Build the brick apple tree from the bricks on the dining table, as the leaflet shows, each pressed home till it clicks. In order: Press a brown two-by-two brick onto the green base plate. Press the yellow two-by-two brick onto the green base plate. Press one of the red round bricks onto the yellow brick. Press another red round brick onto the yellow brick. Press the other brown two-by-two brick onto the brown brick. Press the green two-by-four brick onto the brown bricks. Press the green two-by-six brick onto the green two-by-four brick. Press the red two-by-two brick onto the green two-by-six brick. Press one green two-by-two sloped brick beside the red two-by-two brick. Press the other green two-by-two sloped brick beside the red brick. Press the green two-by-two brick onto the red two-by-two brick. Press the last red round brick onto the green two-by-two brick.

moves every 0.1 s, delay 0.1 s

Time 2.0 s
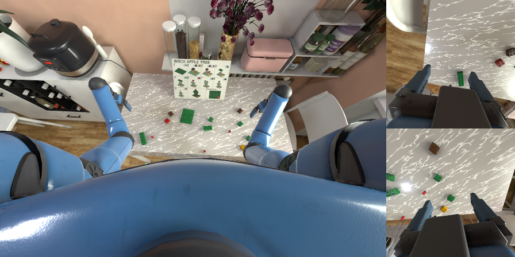C568 R608684346500600500600500504094e571644278 L387683357500600500600500504094e424636287

hold
B503504498
B509514493
B517527486
B523536481
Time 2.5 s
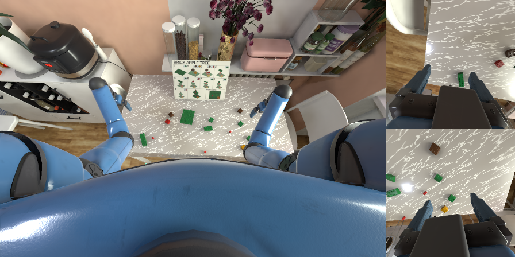C568 R607684347499600500600501504094e570644279 L385682358499600501600501504094e423636287

B526540480
B525538481
B520531484
B512519490
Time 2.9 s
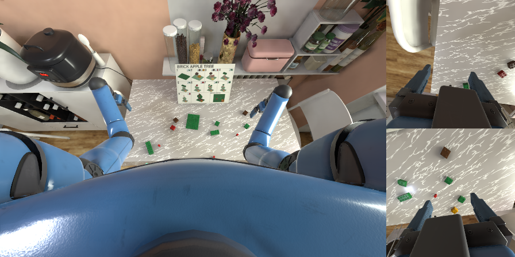C568 R609683345501600500600499504094e575644276 L388684357501600500600499504094e428636285

B504507496
hold
hold
hold
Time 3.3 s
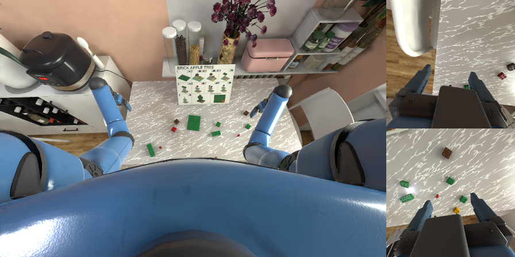C568 R607684346500600500600500504094e570644278 L386683357500600500600500504094e423636288

hold
hold
hold
hold
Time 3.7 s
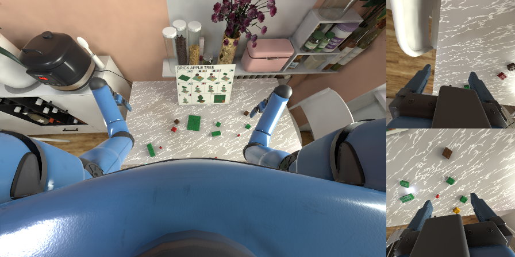C568 R608683346500600500600500504094e572644277 L387684357500600500600500504094e425636287

hold
R501501499 L501499499
R500506500e500506500 L500506500e500506500
R499513500e500514500 L499515500e500515500
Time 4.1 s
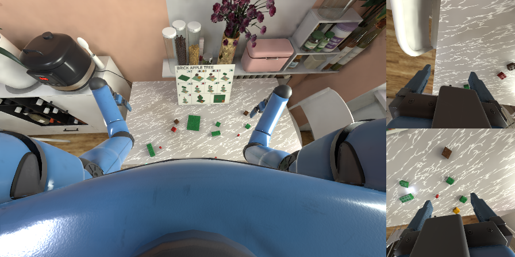C568 R607684346500600500600500504094e571644278 L386683357500600500600500504094e424636288

R499520501e500520500 L499522500e500520500
R500525501e500521499 L499525501e500521500
R500525500e499521499 L500524500e500521500
R501521499e500521499 L501521499e500521500
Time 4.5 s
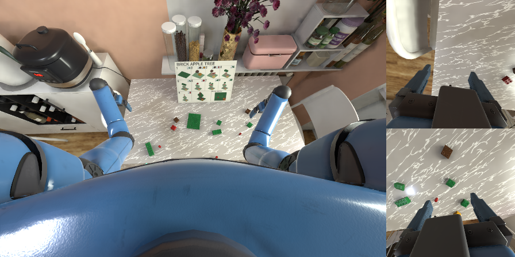C568 R608685346500600500600500504094e572643277 L387685357500600500600500504094e425635287

R501519499e500520500 L501519499e500521500
R500518500e500520500 L500518500e500520500
R499515500e500520501 L500515500e500520500
R499508500e501514501 L500508500e500514501
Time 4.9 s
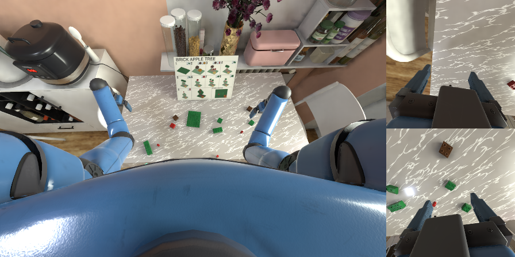C568 R608685346500600500600500504094e571643277 L386685357500600500600500504094e424635287

R500502500 L500502500
hold
hold
hold
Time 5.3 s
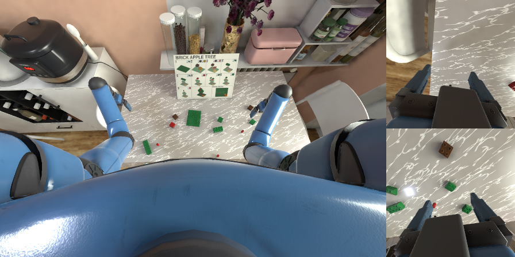C568 R608683346500600500600500504094e571644278 L386683357500600500600500504094e424636287

R500502493500497500460 L509502500500497500460
R501504485500494500460 L520503500500494500460
R502507475500491500460 L533504500500491500460
R502510466500488500500 L544506499500488500466
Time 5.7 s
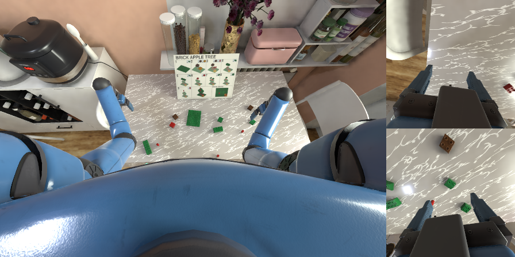C568 R608685341500600500599500510094e571645275 L393684357500600500599500510079e427637286

R502511460500485500463 L550507499500486500500
R502512457500484500500 L553507499500485500500
R502512456500483500500 L554508499500485500500
R502512456499483500500 L554509500500485499500
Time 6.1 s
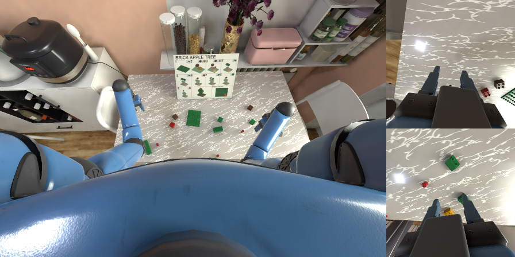C568 R609690324500600500595500533054e565649262 L415687357499600500595501531052e436641282

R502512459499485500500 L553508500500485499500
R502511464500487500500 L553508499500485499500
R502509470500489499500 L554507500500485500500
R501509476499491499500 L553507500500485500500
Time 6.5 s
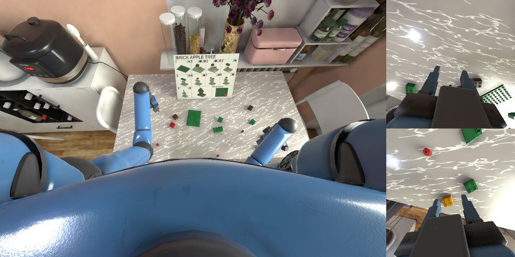C568 R610695306500600501585500553052e557650250 L439691357500600500585500553052e444644278

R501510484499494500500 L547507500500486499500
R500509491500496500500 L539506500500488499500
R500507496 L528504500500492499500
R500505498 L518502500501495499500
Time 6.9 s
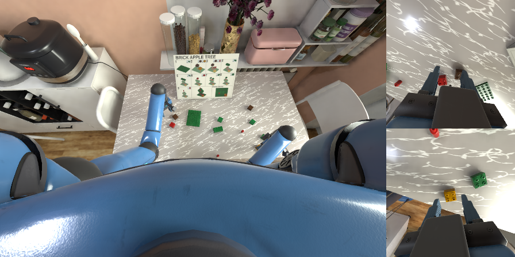C568 R610699300500600500580500560052e553650245 L459694357499600500573501568052e451644278

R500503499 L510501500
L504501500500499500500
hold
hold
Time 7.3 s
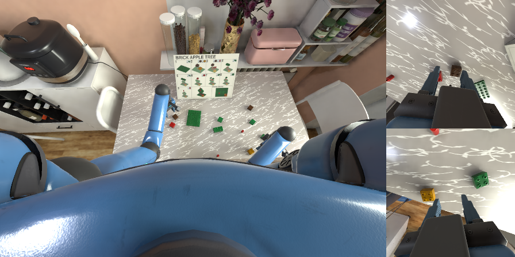C568 R610700300500600500580500560052e553650245 L462695357500600500571500571052e452644278

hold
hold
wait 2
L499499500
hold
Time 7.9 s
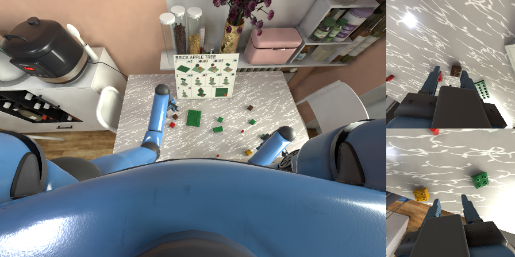C568 R610700300500600500580500560052e553650245 L462695357500600500571500571052e452644278

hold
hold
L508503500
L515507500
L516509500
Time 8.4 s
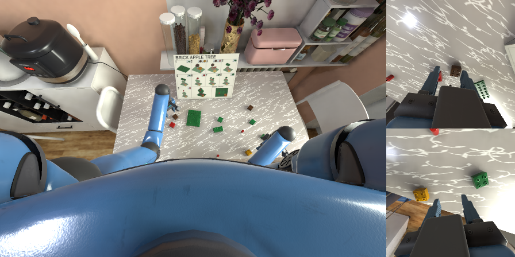C568 R610700300500600500580500560052e553650245 L464695357500600500571500571052e453644278

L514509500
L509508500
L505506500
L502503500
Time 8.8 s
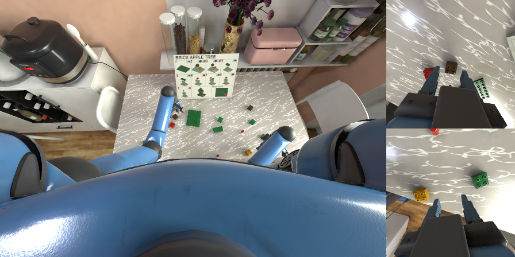C568 R610700300500600500580500560052e552650245 L469699357500600500571500571052e454643279

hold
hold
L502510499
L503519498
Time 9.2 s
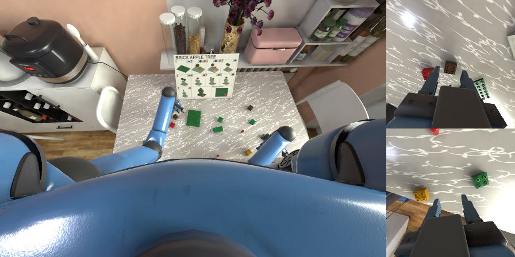C568 R610700300500600500580500560052e553650245 L470700357500600500571500571052e455643279

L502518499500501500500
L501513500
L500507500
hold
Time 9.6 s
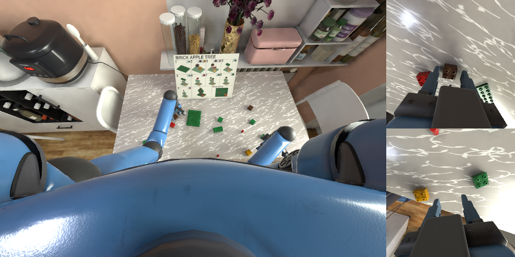C568 R610700300500600500580500560052e553650245 L471707357500600500571500570052e455643279

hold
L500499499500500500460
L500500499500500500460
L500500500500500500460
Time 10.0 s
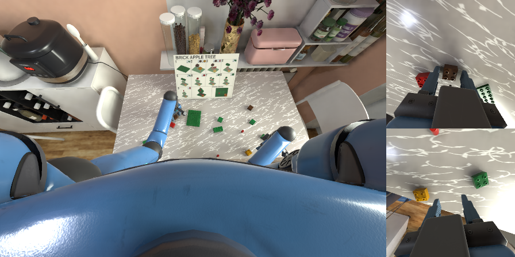C568 R610700300500600500580500560052e553650245 L471708357500600500571500570052e455643279

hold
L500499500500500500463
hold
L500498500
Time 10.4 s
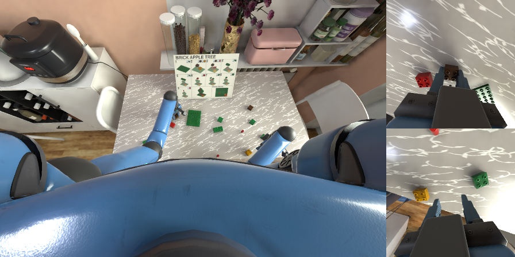C568 R610700300500600500580500560052e553650245 L471708357500600500571500570031e455643278

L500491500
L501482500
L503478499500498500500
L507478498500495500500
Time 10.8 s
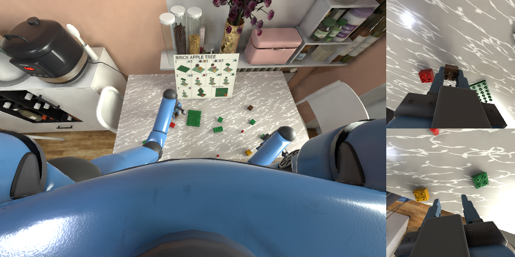C568 R610700300500600500580500560052e553650245 L471702357500600500571500571031e455643278

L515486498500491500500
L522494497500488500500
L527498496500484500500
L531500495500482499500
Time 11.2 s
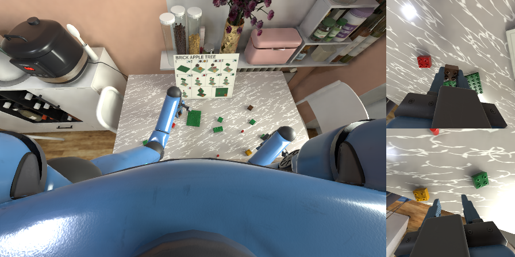C568 R610700300500600500580500560052e553650245 L479697355500600500559500581031e457643278

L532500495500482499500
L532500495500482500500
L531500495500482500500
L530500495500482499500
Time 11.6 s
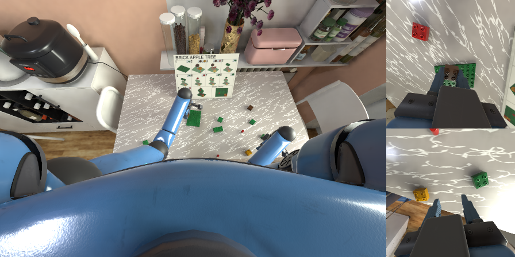C568 R610700300500600500580500560052e553650245 L493697353499600500534500594031e462642279

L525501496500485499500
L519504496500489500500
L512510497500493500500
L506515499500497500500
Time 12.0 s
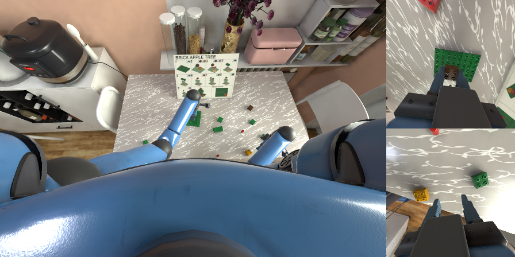C568 R610700300500600500580500560052e552650245 L503699351500600500514500599031e466641280

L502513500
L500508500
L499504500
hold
